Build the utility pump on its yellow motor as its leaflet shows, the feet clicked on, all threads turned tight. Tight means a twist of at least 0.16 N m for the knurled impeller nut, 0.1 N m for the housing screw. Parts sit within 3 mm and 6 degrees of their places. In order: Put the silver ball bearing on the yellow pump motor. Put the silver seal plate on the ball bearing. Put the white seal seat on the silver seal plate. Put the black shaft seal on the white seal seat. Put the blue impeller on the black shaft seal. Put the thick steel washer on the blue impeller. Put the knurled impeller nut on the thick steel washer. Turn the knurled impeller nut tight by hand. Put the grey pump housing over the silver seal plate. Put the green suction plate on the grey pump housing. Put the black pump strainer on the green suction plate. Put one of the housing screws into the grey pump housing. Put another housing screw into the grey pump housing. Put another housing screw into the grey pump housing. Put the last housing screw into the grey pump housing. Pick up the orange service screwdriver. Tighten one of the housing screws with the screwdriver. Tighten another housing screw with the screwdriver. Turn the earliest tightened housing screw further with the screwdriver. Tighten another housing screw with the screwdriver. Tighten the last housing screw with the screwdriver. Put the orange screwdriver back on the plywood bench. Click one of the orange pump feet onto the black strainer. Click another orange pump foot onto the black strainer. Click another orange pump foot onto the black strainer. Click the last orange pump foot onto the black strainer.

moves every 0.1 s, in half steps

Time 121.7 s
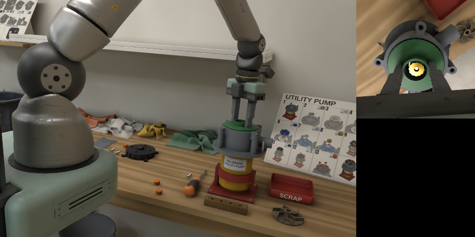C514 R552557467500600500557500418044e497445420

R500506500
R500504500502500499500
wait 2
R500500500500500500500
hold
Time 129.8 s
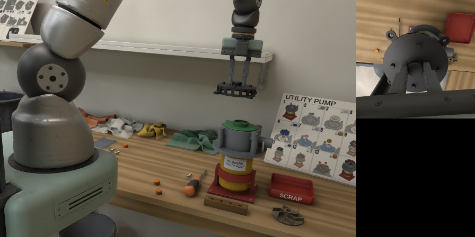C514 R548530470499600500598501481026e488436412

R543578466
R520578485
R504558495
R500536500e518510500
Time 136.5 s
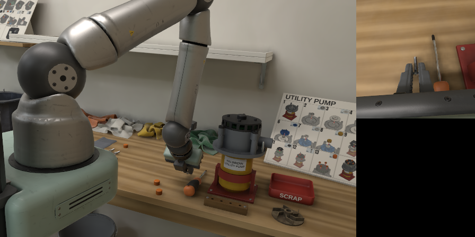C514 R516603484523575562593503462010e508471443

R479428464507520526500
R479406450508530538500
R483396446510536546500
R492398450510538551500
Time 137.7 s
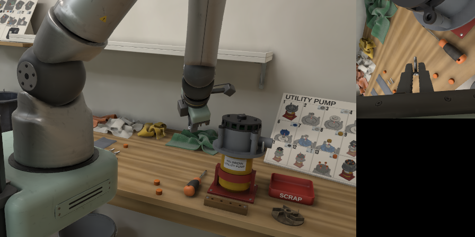C514 R516560463503578563527560425010e502446369

R519458484502522526500e521576370
R518456482502522526500
R525438478499534541500
R543412465497548560500
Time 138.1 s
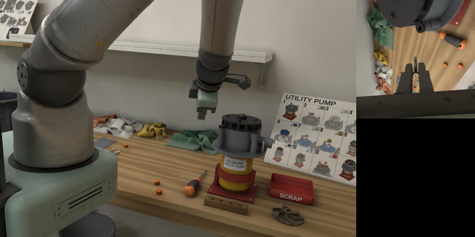C514 R522547458496578563491563423010e504461344

R558402459495554570500
R568406461491556570500e489516470
R585430468487552567500
R601462473487550563500
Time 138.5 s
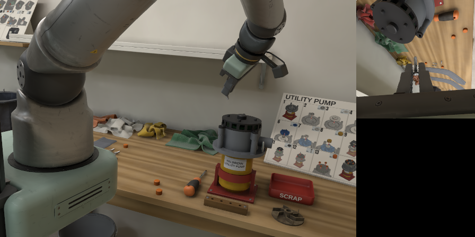C514 R538529449482576562434538435010e502465336

R602512488486546556500e550518544
R592558504485540550500e566536554
R573580514486532539500e565542552
R553580516488524529500e553540542
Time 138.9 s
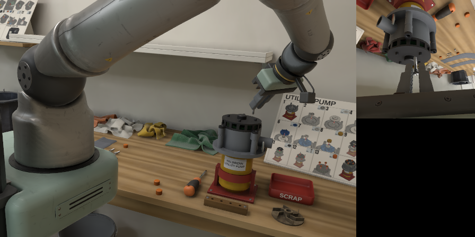C514 R556541450472574561411504455010e514472346

R530562510492516515500e534530527
R514540506496508506500
R504520503
hold
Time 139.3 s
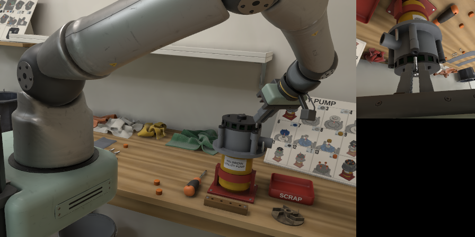C514 R559549451471574561409498460010e520477350

hold
hold
R499504498
R497510499
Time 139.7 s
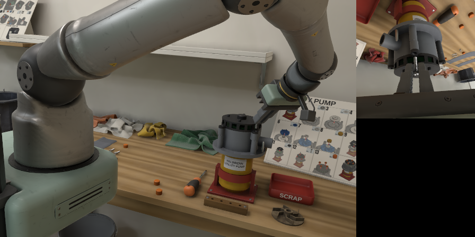C514 R559549451471574561409498460010e520477350

R497514499499500498500
R500514500
R500516500
R500520500
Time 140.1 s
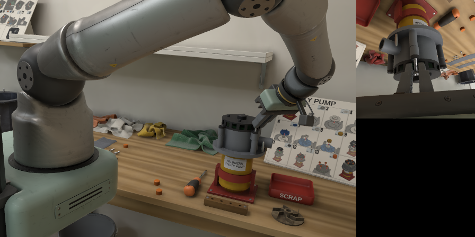C514 R559553451472574561409499460010e520478350

R500520500
R498518501
R498512501
hold
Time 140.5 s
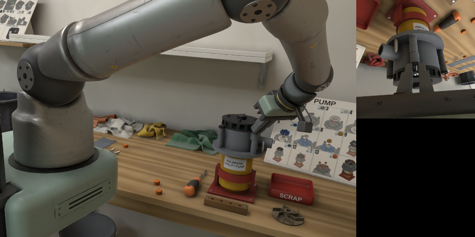C514 R559556451472574561409499460010e521480350

hold
hold
R500500500500500500510
R500500500500500500509
hold
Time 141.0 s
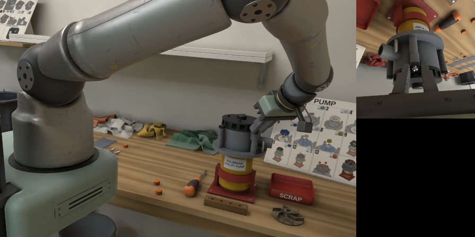C514 R559556451472574561409499460019e521480350

hold
R500488500
R500468500e494490496
R486442507501498502500e486476498
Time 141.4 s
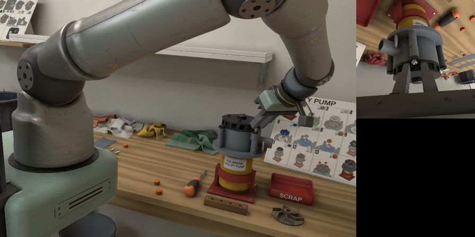C514 R559553451472574561409499459019e520479350

R460420523501494502500e477456503
R429432541501490502500e480456508
R403470556504488503500e489470514
R389508564505486504505e501488520
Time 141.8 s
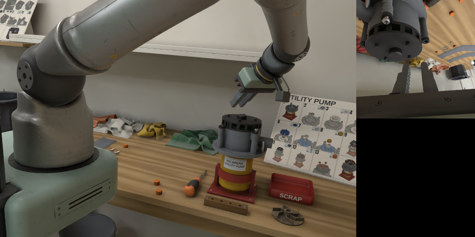C514 R541541461466573560412498452021e516470352

R387530565505486504500e514502527
R391542563505484504500e524512533
R392550560505484504500e533522542
R393556559505484504500e536528549
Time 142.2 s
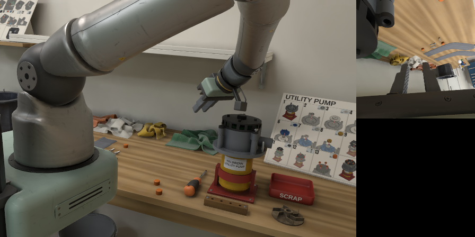C514 R517550475457570557418497442024e521472360

R395558558506482504500e538534561
R397560557506482504500e539540568
R397560557506484504500e538546575
R399562557506484504500
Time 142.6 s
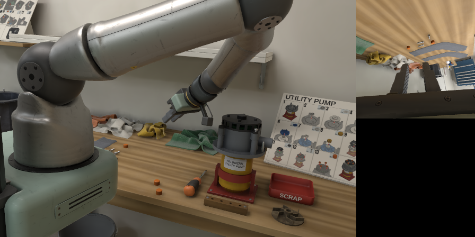C514 R494564488447566554427498432024e530481374

R399564557505484506500
R399564557505484506500
R400566556506486504500
R402568555506486504500e510566603
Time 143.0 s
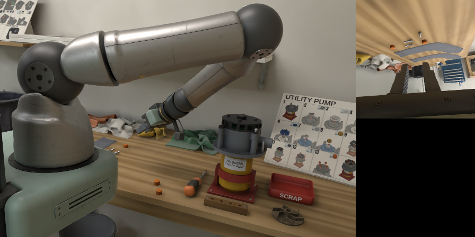C514 R472578501439561550436498424024e535493396

R402570555506488504500e503572602
R411568550505490502500e495568595
R424564541504492503500e488562582
R448554529503496501500e485550564
